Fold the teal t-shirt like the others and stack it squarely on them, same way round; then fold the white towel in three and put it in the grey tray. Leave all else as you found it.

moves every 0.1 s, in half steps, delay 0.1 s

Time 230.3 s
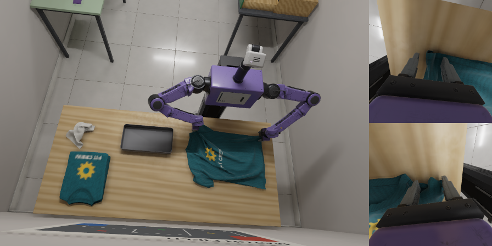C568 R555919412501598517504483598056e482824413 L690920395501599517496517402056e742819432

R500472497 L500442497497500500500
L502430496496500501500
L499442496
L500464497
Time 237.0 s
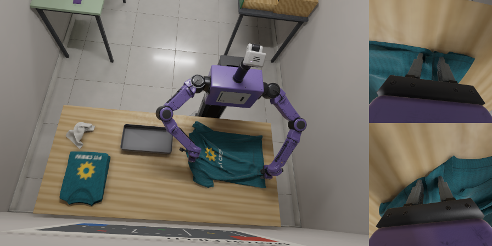C568 R549924348500600500516500599038e496823394 L685924320501600499491499400039e719835389

R499506498500500500497 L501510502500500500497
hold
R499506498500500500497 L501510502500500500497
L501508502503500500500
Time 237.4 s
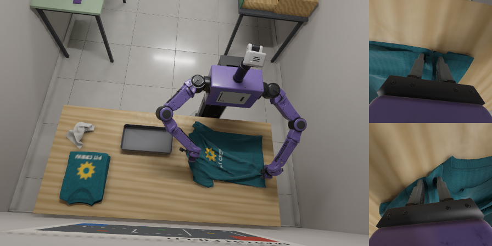C568 R549924348500600500516500599030e496823394 L685924320501600499491499400031e719835389

R500506497500500500497 L500508500503500500497
hold
R500506497500500500497 L500508500503500500497
hold
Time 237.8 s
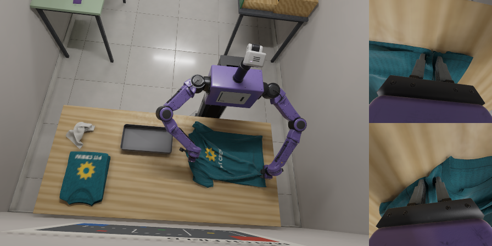C568 R549924348500600500516500599026e496823394 L685924320501600499491499400027e719835389

R499506498500500500497 L501510502503500500497
hold
R499506498500500500497 L501510502500500500497
hold
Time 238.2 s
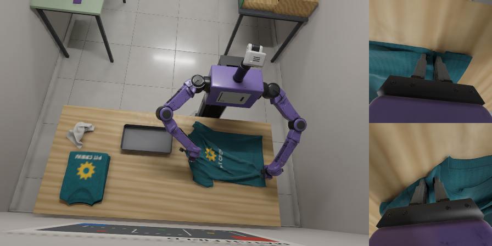C568 R549924348500600500516500599021e496823394 L685924320500600500491500400022e719835389

R499506498500500500497 L501508502500500500497
hold
R499506498500500500497 L501508502503500500497
hold
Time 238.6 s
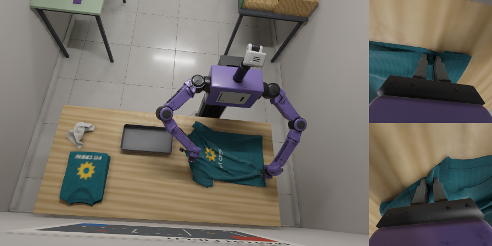C568 R549924348500600500516500599016e496823394 L685924320501600499491499400018e719835389

R500506500500500500497 L501510502503500500497
hold
R500506500500500500497 L501510502502500499497
hold
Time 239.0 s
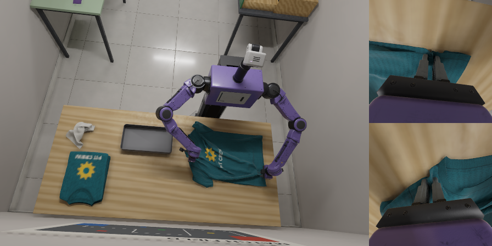C568 R549924348500600500516500599012e496823394 L685924320500600499491499400015e719835389

R499506498500500500497 L501508502503500500497
hold
R499506498500500500497 L501508502501500502497
hold
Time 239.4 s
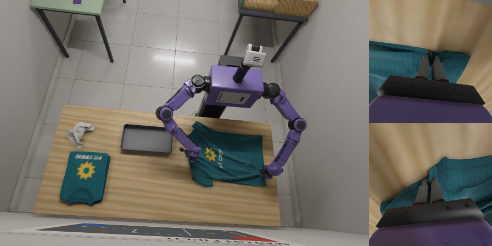C568 R549924348500600500516500599008e496823394 L685924320500600500491500400013e719835389

L500510500500500500497
hold
R500506500500500500497
hold
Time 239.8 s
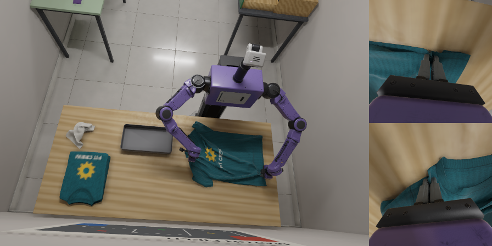C568 R549924348500600499516501599005e496823394 L685924320500600499491499400011e719835389

L501510502503500500497
hold
hold
R500506500500500500507
hold
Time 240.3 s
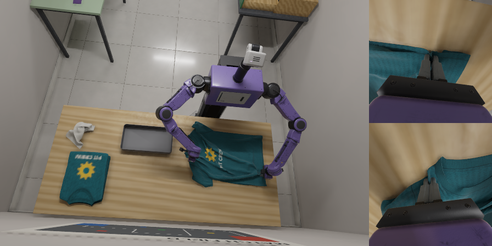C568 R549924348500600499516501599005e496823394 L685924320500600499491499400009e719835389

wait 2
R499506498503500500490 L500510500502500499495
Re500508503 L500510500502500499495e496486491
Le494472485
R499506498500500500500 Le492456479
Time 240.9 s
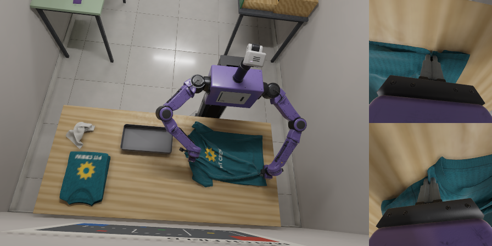C568 R549924348500600499516501599004e496823394 L685924320501600499491500400005e719835389

Le488452474
L500510500501500502500e486450473
Le484452475
Le478450474
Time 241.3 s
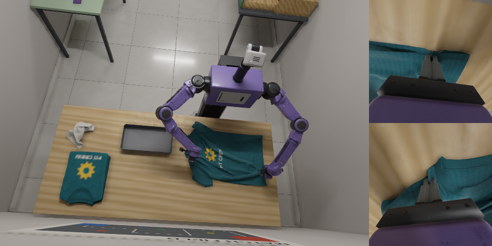C568 R549924348500600499516501599004e495824395 L685924320501600499491499400005e717828385

R500504500 L501506502e476450473
R499494498 L502496503e485458483
R497480500 L502484506e500470497
R494460502500498500500 L504462512
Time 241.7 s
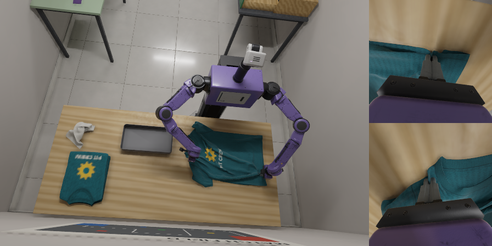C568 R549924348500600499516501599004e495823395 L685923320500600499491499400005e715820382

R492438503500496500500 L504440519500498500500
R489420505500494500500 L506420525
R488408507500494500500 L505410531
R488404507501494502500 L505404534502498499500
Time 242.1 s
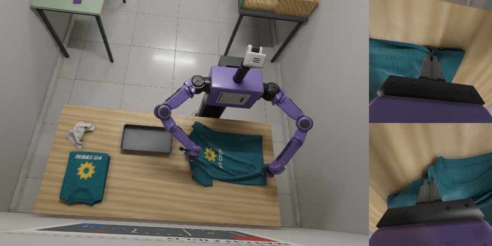C568 R548916348500600499514501599004e492820397 L686916322500600499491499400004e718814384

R486402505501494502500 L506402535
R486404508501494502500e476464532 L506402538503496500500e541460552
R487404512500494500500e474470536 L506404542e541468557
R486406518500494500500 L507406547e541474559
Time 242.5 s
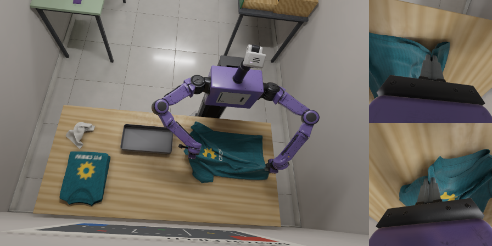C568 R546901349500600499511501599004e489813402 L687901327500600499492499400004e724807391

R485408521 L508406549502498499500e539480561
R486408525501496502500 L507406550502498499500
R486410528503496500500 L508408551
R488410531503494500500 L507408554502498499500
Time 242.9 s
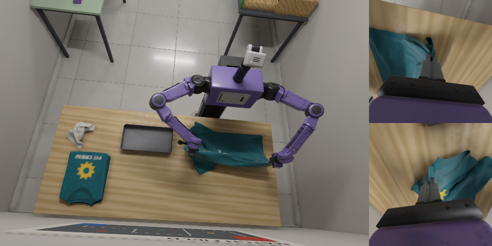C568 R544888351500600499509501600004e485809408 L688889334500600499494499400004e731803401

R486410532 L508408556
R488408534500494500500 L510408557502498499500
R489408535 L508408556
R489410535500496500500 L508410556503498500500
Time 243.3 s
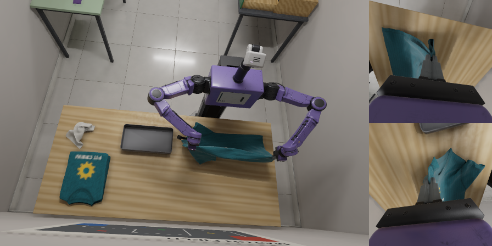C568 R542873357500600499506501600004e482805415 L689873343501600499495499400004e736803411

R492410536501496502500e489490533 L508410556
R492410536 L507408554
R493410538 L507408554
R493410538 L506408555
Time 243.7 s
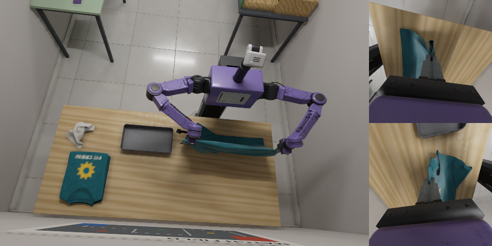C568 R540859362500600499504501600004e479803421 L690859351500600500496500400004e739805420

R493410542 L506408555
R495410544 L506408555
R496410545 L506408555
R496410545 L506408555
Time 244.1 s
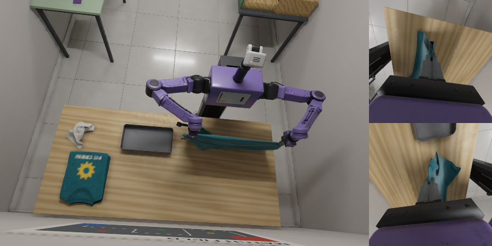C568 R539845368500600499503501600004e478800426 L691845359500600500496500400004e741808425

R497410547 L504410556
R495410548 L504410556
R497408550 L504410556
R498410551 L503410555
